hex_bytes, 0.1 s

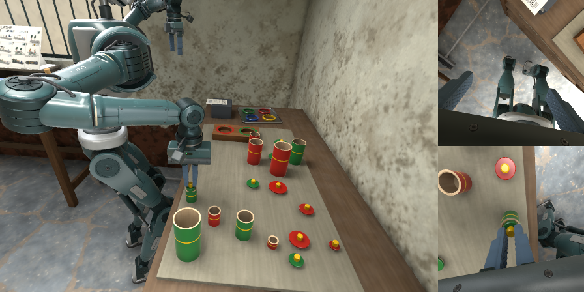R -65 418 505, 0 100 -2, -100 0 -3, 12. L -199 161 1156, 0 100 0, 44 0 -90, 110. Base. Camera 1321, 2 51 86, 100 -4 0

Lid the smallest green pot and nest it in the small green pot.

8017FF82A800800800FFF800800800800800800000800800800
